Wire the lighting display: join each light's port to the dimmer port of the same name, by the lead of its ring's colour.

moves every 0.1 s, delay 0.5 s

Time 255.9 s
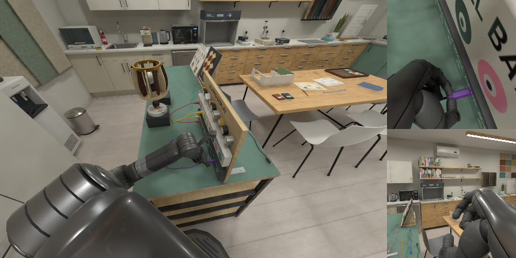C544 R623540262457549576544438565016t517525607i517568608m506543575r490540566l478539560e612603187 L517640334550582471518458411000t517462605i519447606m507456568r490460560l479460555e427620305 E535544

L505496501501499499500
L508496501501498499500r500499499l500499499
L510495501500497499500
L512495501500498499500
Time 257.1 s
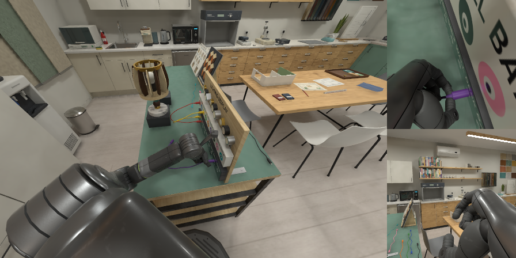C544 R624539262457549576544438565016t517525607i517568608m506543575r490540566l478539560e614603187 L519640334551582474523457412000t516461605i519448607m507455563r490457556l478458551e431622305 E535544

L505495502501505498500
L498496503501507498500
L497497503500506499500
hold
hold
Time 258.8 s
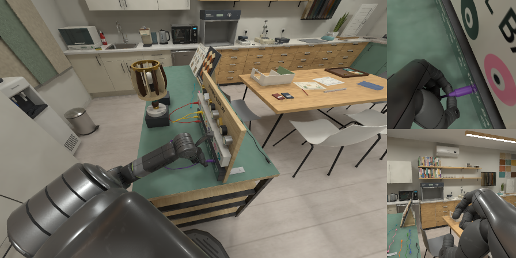C544 R623540262457549576544438565016t517525607i517568608m506543575r490540566l478539560e610603187 L513640333550582471517458411000t518459606i519450609m507455563r490457556l478458551e422619303 E535544

L489498502
L495501501501498498500
L498503501501498498500
L499502501500498498500
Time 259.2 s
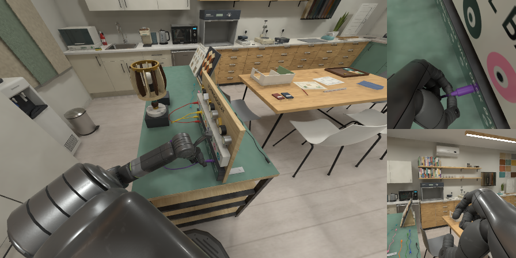C544 R622540262457549576544438565016t517525607i517568608m506543575r490540566l478539560e610603187 L513640333550582470516458411000t519459607i519450609m507455563r490457556l478458551e421619303 E535544

L501500502t504476482i506523479
L504499502t503480486i505520483m500499499r500499499l500499499
L506499503t502484489i504516487m500499498r500499498
L507498502t502486491i503514489r500499499
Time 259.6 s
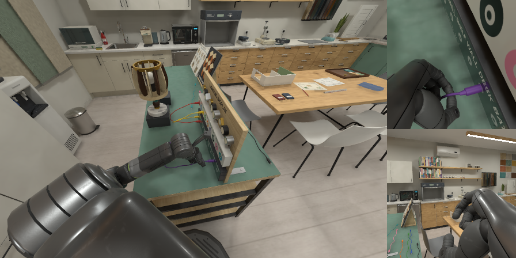C544 R623540262457549576544438565016t517525607i517568608m506543575r490540566l478539560e612603187 L512640334551581472518458411000t518458606i519450608m507455563r490457556l478458551e421619302 E535544

L505496503t502483489i504516486m500501500
L504493503t503481487i504518484r500500501
L503492503t504479485i505520482l501501501
L504494503t505477482i506522479m500500501
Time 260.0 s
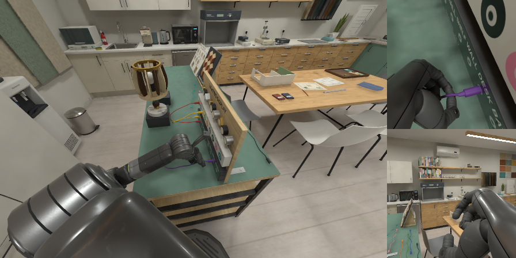C544 R623540262457549576544438565016t517525607i517568608m506543575r490540566l478539560e612603187 L513640334552581472518458411000t518459606i519450608m507454562r490456555l478457550e422619302 E535544

L504495503t506475480i506524477
L505495503501499500500
hold
hold
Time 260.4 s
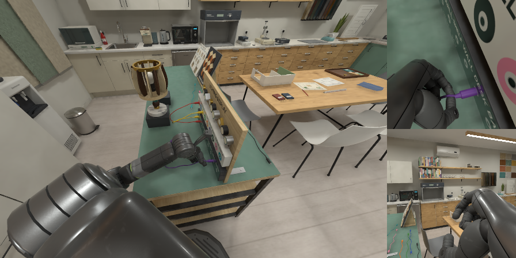C544 R623540262457549576544438565016t517525607i517568608m506543575r490540566l478539560e612603187 L514639335552581472518458411000t516459606i519450608m507455561r490456555l478457550e423620303 E535544

L505496503
hold
hold
L500500501
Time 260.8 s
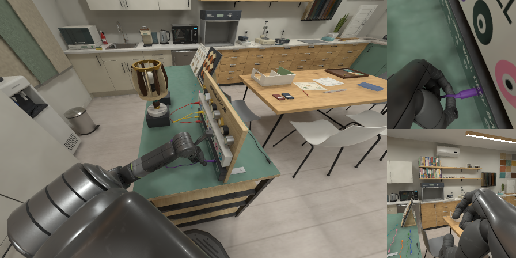C544 R623539262457549576544438565016t517525607i517568608m506543575r490540566l478539560e612603187 L514639335552581473519458411000t516458606i519450608m507455562r490456556l478458551e425620303 E535544

L496503499500501499500
L493504499
L491503499t506477482i506522479
L492501499t505480486i505519483
Lt504483488i504517485
L497500500t505481486i505519483
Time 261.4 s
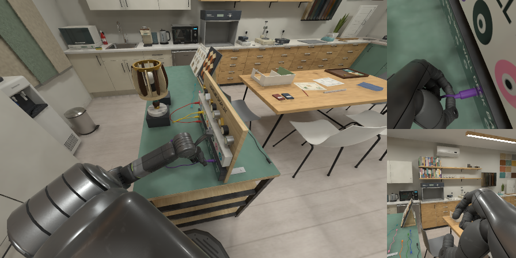C544 R623540262457549576544438565016t517525607i517568608m506543575r490540566l478539560e612603187 L514640334552581473519458411000t516458606i519450608m507455562r490456556l478458551e423620302 E535544

Lt506478483i506521480
Lt506476481i506523478
Lt506475480i506523477
hold
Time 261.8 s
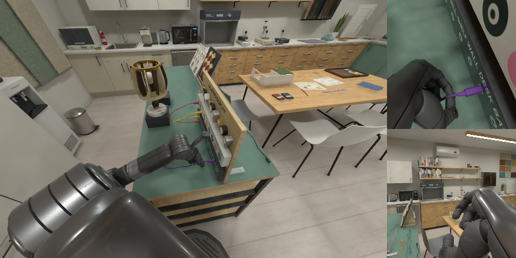C544 R623540262457549576544438565016t517525607i517568608m506543575r490540566l478539560e612603187 L511641334552581472518458411000t516458606i519451608m507455562r490456556l478458551e419619301 E535544

hold
hold
hold
hold
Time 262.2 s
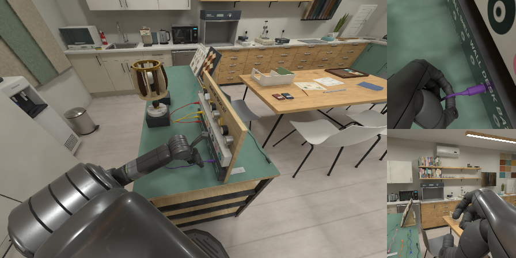C544 R623540262457549576544438565016t517525607i517568608m506543575r490540566l478539560e612603187 L510641334552581472518458411000t516458606i519451608m507455562r490456556l478458551e419619301 E535544

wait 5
L504500500500501501500
L508500500
L510500500500502501500
L510500500500501501500
L509499502
L508499502
L506498502
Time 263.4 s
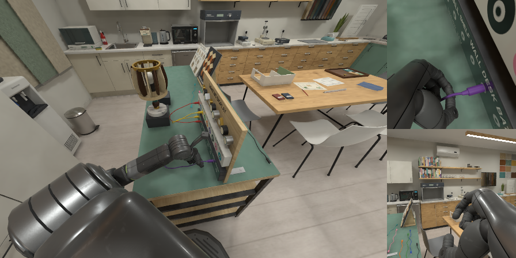C544 R623540262457549576544438565016t517525607i517568608m506543575r490540566l478539560e612603187 L511641334551581472518458411000t516458606i519451608m507455562r490456556l478458551e421619302 E535544

L505497502
L504495503t505479484i505521481
L503492503t505480485i505520482
L504492503t506477483i506522480
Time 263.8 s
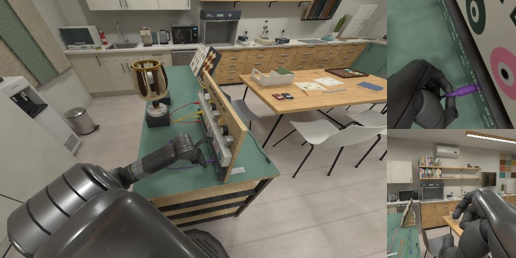C544 R623540262457549576544438565016t517525607i517568608m506543575r490540566l478539560e612603187 L515641334550582472517458411000t516458606i519451608m507455562r490456556l478458551e425620303 E535544

L505493503t506475480i506523477
hold
L506494503501499499500
hold
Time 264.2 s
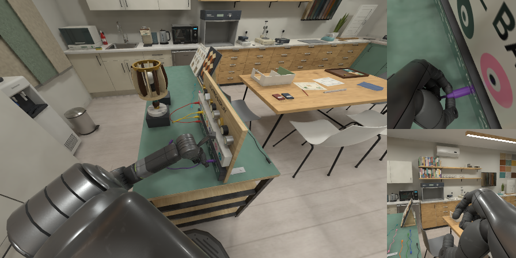C544 R623540262457549576544438565016t517525607i517568608m506543575r490540566l478539560e612603187 L517641334550582471518458411000t516458606i519451608m507455562r490456556l478458551e427621304 E535544

hold
hold
L501497502501501499500
L497501500501502499500
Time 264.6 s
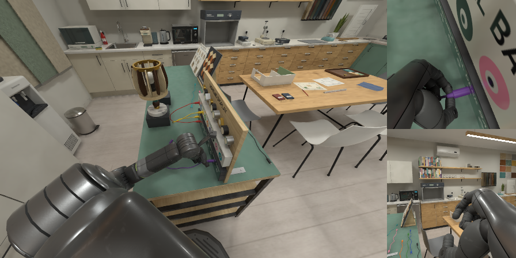C544 R623539262457549576544438565016t517525607i517568608m506543575r490540566l478539560e612603187 L517640334550582471518458411000t516458606i519450608m507455562r490456556l478458551e428621304 E535544

L493502499
L492502499
L492501499t505479484i505521481
Lt505480485i505520482
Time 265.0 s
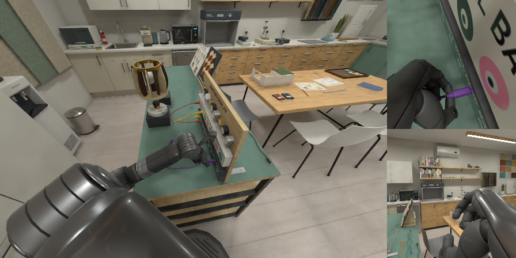C544 R623539262457549576544438565016t517525607i517568608m506543575r490540566l478539560e612603187 L517640334550582472518458411000t516458606i519450608m507455562r490456556l478458551e428621304 E535544

L497500500t506478482i506522479
Lt506476480i506524477
hold
hold
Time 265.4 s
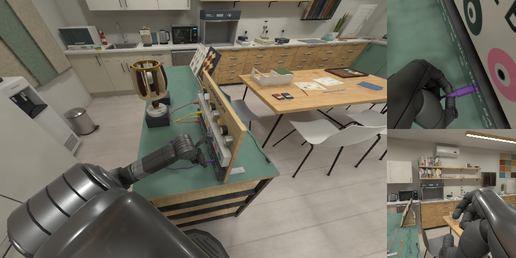C544 R623540262457549576544438565016t517525607i517568608m506543575r490540566l478539560e612603187 L514641333550582472517459411000t516458606i519450608m507455562r490456556l478458551e423620302 E535544

hold
hold
hold
hold
hold
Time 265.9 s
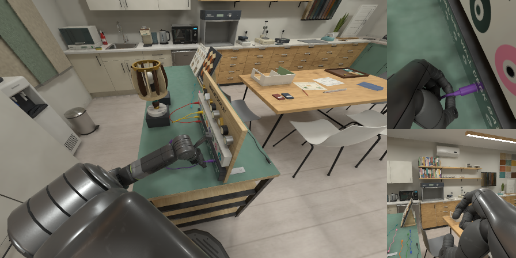C544 R623540262457549576544438565016t517525607i517568608m506543575r490540566l478539560e612603187 L513641333550582472517459411000t516458606i519450608m507455562r490456556l478458551e423620302 E535544

hold
Lt502501500i500498500m500501504r500502503l501501502
Lt501502500i500497500m500501507r500503506l501502505
Lt505482486i505518483r500502505
Lt506475480i507525476m500500501r500500501l500500501
Li506524478m500500497r500499498l500499498
L501500501
L502501501i506524478m500500497r500499497l500499498
L502501501m500499498l500499498
L503500501m500499498r500499498
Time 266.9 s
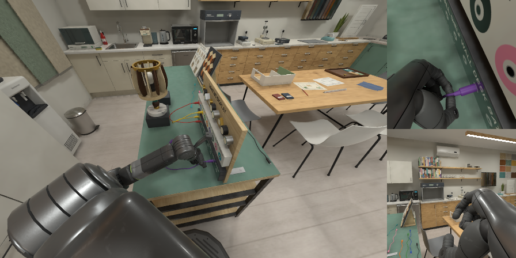C544 R623540262457549576544438565016t517525607i517568608m506543575r490540566l478539560e612603187 L513641333550582472517459411000t516458606i519450608m507456568r490459561l479460555e423620302 E535544

L506498502t506475481
L507498502l500500499
L506497502
L504495503
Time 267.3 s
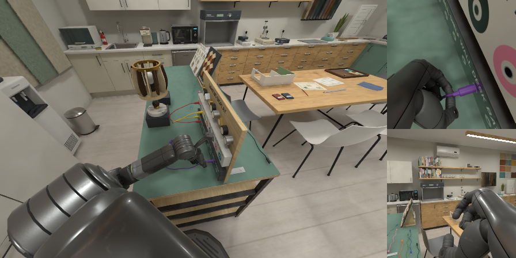C544 R623540262457549576544438565016t517525607i517568608m506543575r490540566l478539560e612603187 L514641333550582472517459411000t517458606i519450608m507456564r490457557l478459552e423620302 E535544

L503493503
L503493503500500500500
L504493503
L505494503501499500500
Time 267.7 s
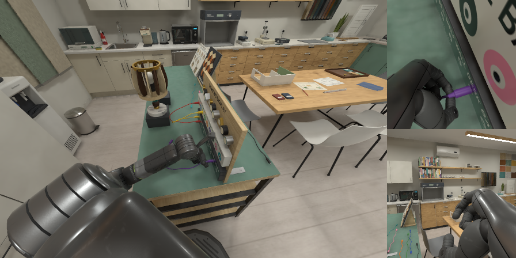C544 R623540262457549576544438565016t517525607i517568608m506543575r490540566l478539560e612603187 L516641334550582472517458411000t516458606i519450608m507455563r490457556l478458551e426621303 E535544

L506494503t506476480
hold
hold
hold
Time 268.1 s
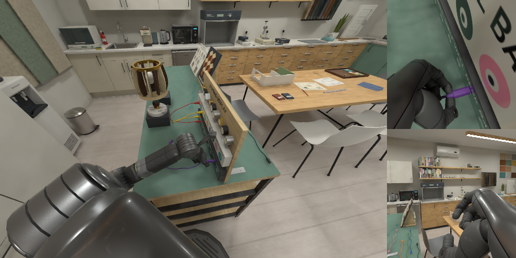C544 R623540262457549576544438565016t517525607i517568608m506543575r490540566l478539560e612603187 L517640334549582471518458411000t516457606i519449608m507455563r490457556l478458551e428621304 E535544

L500498502
L496501500500501499500
L493502499
L491502499
L492501499t505479484i505522481m500500499r499499499
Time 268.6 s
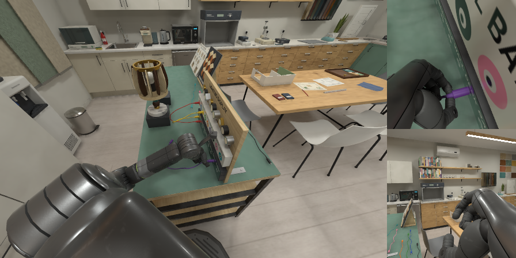C544 R623539262457549576544438565016t517525607i517568608m506543575r490540566l478539560e613603187 L517640334549582472519458411000t516457606i519449608m507455563r490457556l478458551e429621304 E535544

L494501500t505480485i505521482
L497501500t506478482i506523479r500500499
Lt506476480i506524477
hold
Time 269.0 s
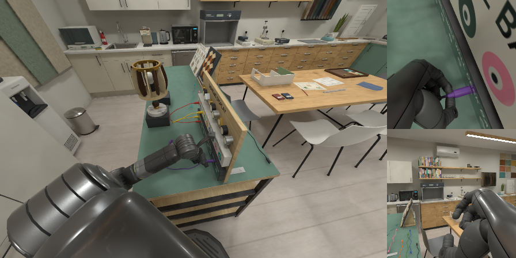C544 R623540262457549576544438565016t517525607i517568608m506543575r490540566l478539560e612603187 L515641334550582472518458411000t516457606i519449608m507455563r490457556l478458551e424620302 E535544

hold
hold
hold
hold
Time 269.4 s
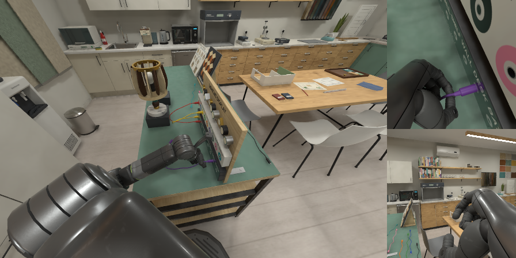C544 R623540262457549576544438565016t517525607i517568608m506543575r490540566l478539560e612603187 L513641333550582471518458411000t516457606i519450608m507455562r490457556l478458551e423620302 E535544

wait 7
L501499500
L502499500501501500500
L502499501
L503500501
L504499502
L506498502
L506498502m500500501
L506498502
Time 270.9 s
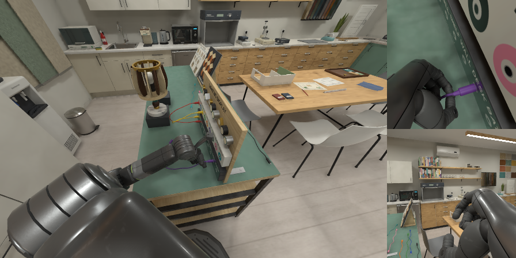C544 R623540262457549576544438565016t517525607i517568608m506543575r490540566l478539560e612603187 L514641333550582472517459410000t516457606i519450608m507455562r490457556l478458551e423620302 E535544

L504495503
L503492503
hold
L504493503
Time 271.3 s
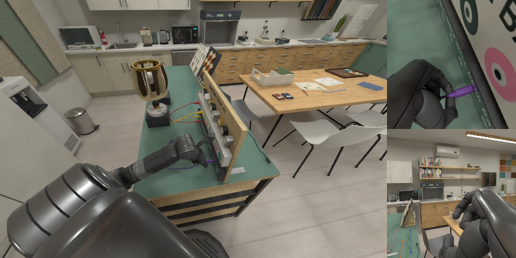C544 R623540262457549576544438565016t517525607i517568608m506543575r490540566l478539560e612603187 L516641334549582472517459410000t516457606i519450608m507455562r490457556l478458551e426621303 E535544

L505494503501499499500
L506494503
hold
hold
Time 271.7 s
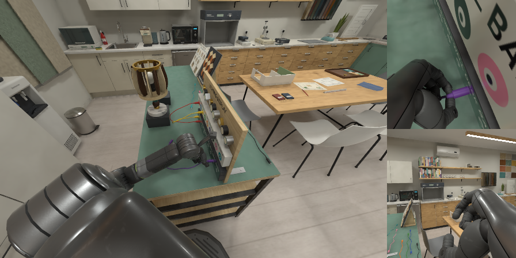C544 R623540262457549576544438565016t517525607i517568608m506543575r490540566l478539560e612603187 L517640334549582471517459411000t516457606i519449608m507455563r490457556l478458551e428621304 E535544

hold
L500497501
L496501500500501499500
L493502499500501500500
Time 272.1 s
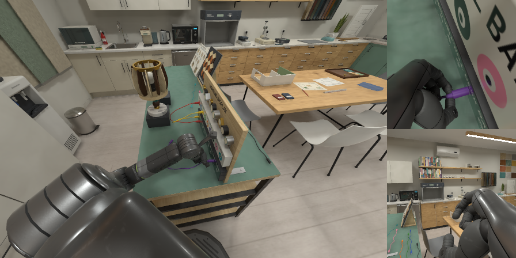C544 R623539262457549576544438565016t517525607i517568608m506543575r490540566l478539560e613603187 L517640334549582472518459411000t516457606i519449608m507455563r490457556l478458551e429621303 E535544

L491502499
L492501499t505479484i505522481m500500499
L494501499t505480485i505521482e493496501
Lt506478482i506523479
Lt506476480i506524477
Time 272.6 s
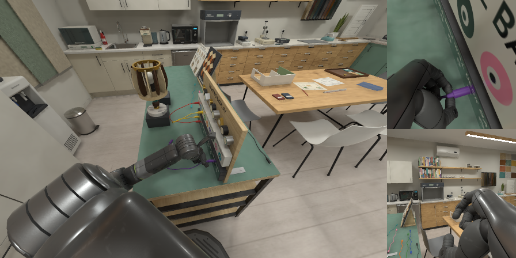C544 R623540262457549576544438565016t517525607i517568608m506543575r490540566l478539560e612603187 L515641334550582472517459411000t516457606i519450608m507455563r490457556l478458551e425621302 E535544

Lm500500501
hold
hold
hold
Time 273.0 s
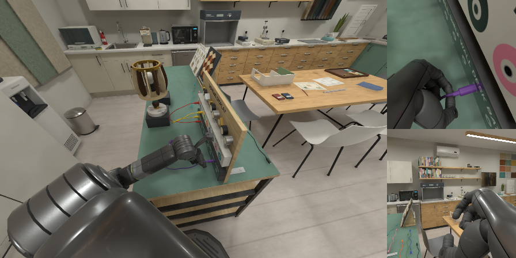C544 R623540262457549576544438565016t517525607i517568608m506543575r490540566l478539560e612603187 L513641333550582472517459410000t516458606i519450608m507455562r490457556l478458551e423620302 E535544

hold
hold
hold
hold
hold
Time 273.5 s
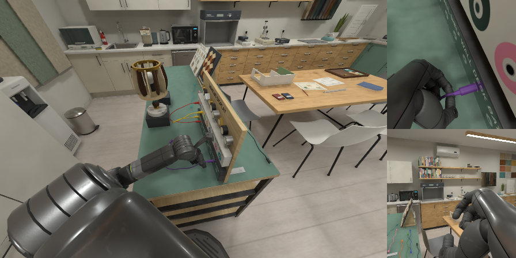C544 R623540262457549576544438565016t517525607i517568608m506543575r490540566l478539560e612603187 L513641333550582472517459410000t516457606i519450608m507455563r490457556l478458551e423620302 E535544

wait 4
L500500501
L501501501501500499500
L502501501
L503501500500499499500
L505499501
L506498502
L506498503
L506498503
L504495502
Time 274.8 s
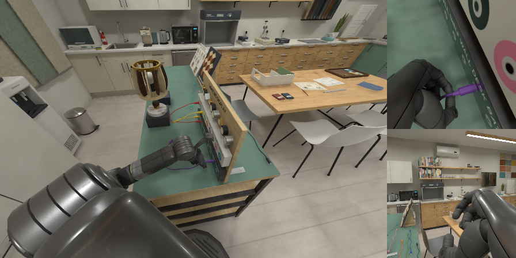C544 R623540262457549576544438565016t517525607i517568608m506543575r490540566l478539560e612603187 L514642333551582472517459410000t516457606i519450608m507455563r490457556l478458551e423620302 E535544

L502492502t506477482i506523479
L502493502t506477481i506524478
L503494503t506476480i506525477
L504494502501500499500
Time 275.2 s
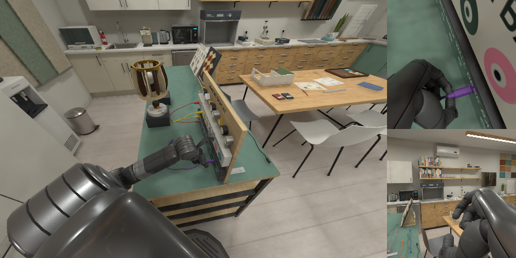C544 R623540262457549576544438565016t517525607i517568608m506543575r490540566l478539560e612603187 L516641334551582473517459410000t516457606i519450608m507455563r490457556l478458551e426621303 E535544

L505494502501499499500
hold
hold
hold
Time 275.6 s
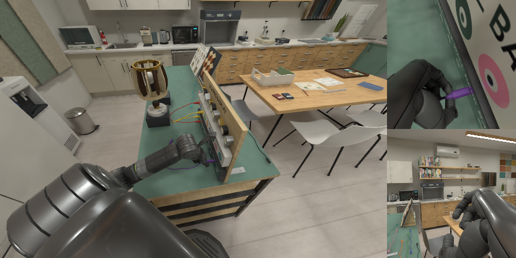C544 R623540262457549576544438565016t517525607i517568608m506543575r490540566l478539560e612603187 L517641334550582472518459411000t516457606i519449608m507455563r490457556l478458551e427621303 E535544

L507494501501499499500
L509493501501498499500
L511492500
L512492501501499499500
L512492501501499499500
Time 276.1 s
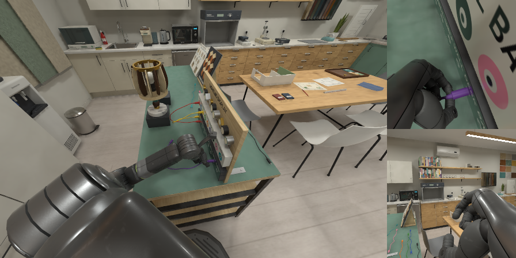C544 R623539262457549576544438565016t517525607i517568608m506543575r490540566l478539560e612603187 L517641334551582473519459411000t515457606i519449609m507455563r490457556l478458551e428621303 E535544

L513492501
hold
hold
Lt509477480
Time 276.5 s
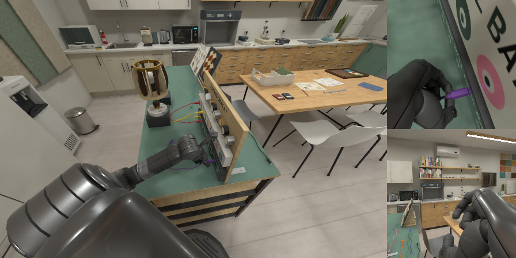C544 R623539262457549576544438565016t517525607i517568608m506543575r490540566l478539560e613603187 L519640334551582474521459411000t515456607i519449609m507455563r490457556l478458551e430622303 E535544

hold
Li506521479
hold
hold
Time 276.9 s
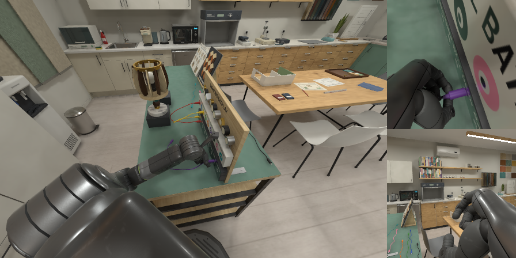C544 R624539262457549576544438565016t517525607i517568608m506543575r490540566l478539560e613603187 L520641334552582475522459412000t512453606i520452608m507455562r490457556l478458551e431623303 E535544

L503494501501502499500t512482484
L498497501501504499500
L497498501t511483484
hold
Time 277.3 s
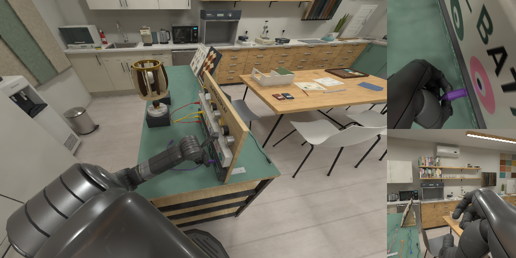C544 R623539262457549576544438565016t517525607i517568608m506543575r490540566l478539560e613603187 L520641334552582474522459412000t511449604i520452607m507455562r490457556l478458551e431623302 E535544

hold
hold
hold
L499499500500500500500
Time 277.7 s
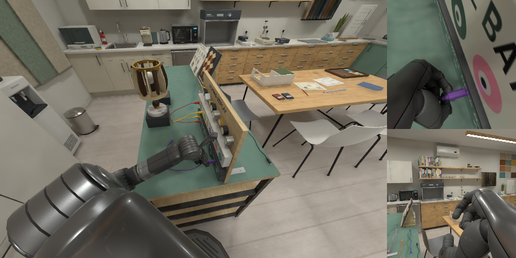C544 R623540262457549576544438565016t517525607i517568608m506543575r490540566l478539560e612603187 L518642334551581473519459411000t511449603i520454607m507455562r490457555l478458551e427622302 E535544

hold
Li505519481
Li505518482
hold
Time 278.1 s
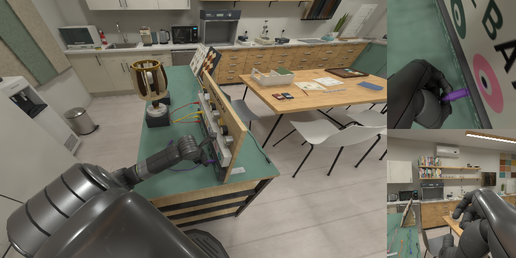C544 R623540262457549576544438565016t517525607i517568608m506543575r490540566l478539560e612603187 L518642334551582473519459411000t511449603i520455606m507455562r490457555l478458551e427622302 E535544

Lt510486488i504515485r500500501l500500501
Lt506500496i501502494m499501505r500500503
Lt505515503i498485501m499501510r500502507l501502505
Lt504522505i497479502m499501508l501502508
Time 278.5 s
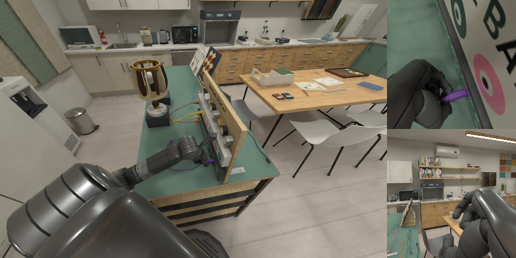C544 R623540262457549576544438565016t517525607i517568608m506543575r490540566l478539560e612603187 L518642334551582473519459411000t511448603i520456606m507455562r490457556l478458551e427622302 E535544

Lt503519505m500500507
Lt504514503i498489501m500500504r500500502
Lt504505499i500497500m500500505r500500502
Lt503502499m500499508r500500502
Lm500498508r500500502
Lm500498507
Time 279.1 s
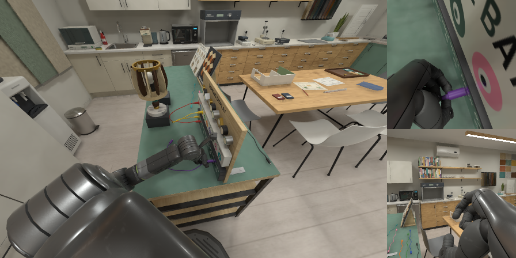C544 R623540262457549576544438565016t517525607i517568608m506543575r490540566l478539560e612603187 L518641334551582473519459411000t513464606i518440607m506457569r490459562l478461557e427622303 E535544

Lt500499500r500501501
L500502501r500501501
hold
Lm499497503
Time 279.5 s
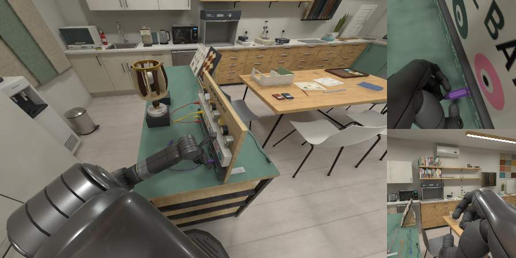C544 R623540262457549576544438565016t517525607i517568608m506543575r490540566l478539560e612603187 L518641334551582473519459411012t517472607i518434607m506458573r490459564l478460559e427622303 E535544

L500500502
L500497503
L501494503500501500500
L501493503m500499502
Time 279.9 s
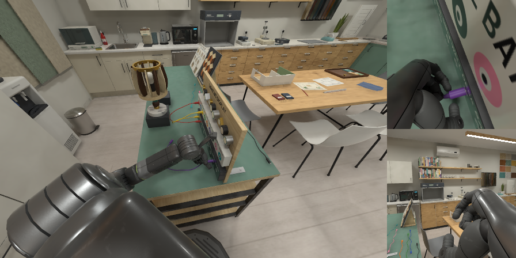C544 R623540262457549576544438565016t517525607i517568608m506543575r490540566l478539560e612603187 L518641334551582473519459411011t517472607i518434607m507457576r490460566l478460559e428622303 E535544

L501495502m500499501
Lm500501498
Lm500501497
Lm500502497
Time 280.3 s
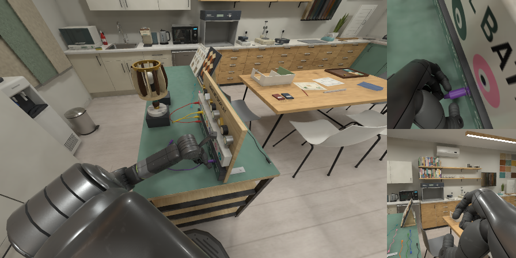C544 R623540262457549576544438565016t517525607i517568608m506543575r490540566l478539560e612603187 L518640335551582473519459411012t517471607i518434607m506455577r490460566l478460559e428621304 E535544

Lm500501498
hold
hold
L500501501
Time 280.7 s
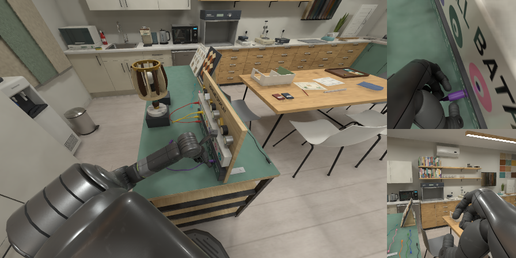C544 R623540262457549576544438565016t517525607i517568608m506543575r490540566l478539560e612603187 L518639335551582473518459410012t517471607i518434607m506455576r490460566l478460559e428621304 E535544

L501503501
L501503501
hold
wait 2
Lt500495500i500505501
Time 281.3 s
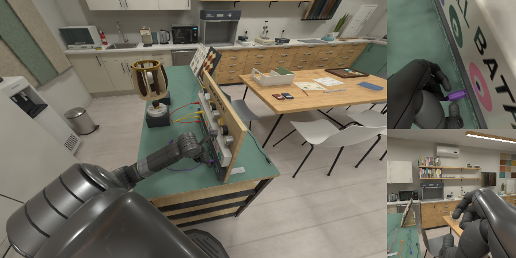C544 R623540262457549576544438565016t517525607i517568608m506543575r490540566l478539560e612603187 L518639335551582473518459410011t517471607i518434607m506456574r490460566l478460559e429621304 E535544

hold
Li500505500
Li500506500
Lt500504500i501506500
hold
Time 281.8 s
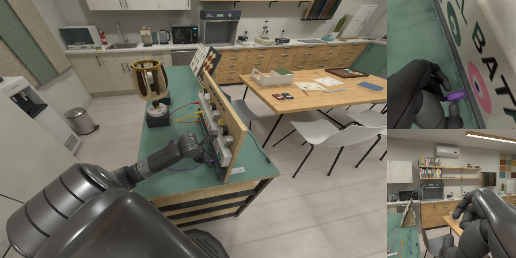C544 R623540262457549576544438565016t517525607i517568608m506543575r490540566l478539560e612603187 L519640335551582473518459410010t517471607i518435608m506456574r490460566l478460559e429621304 E535544

Lt501497498i501505497
Lt502485493i503512491m500500497r500500498l501500498
Lt503476486i504519484r500500497
Lt503476485i505521484m500500497l501500497
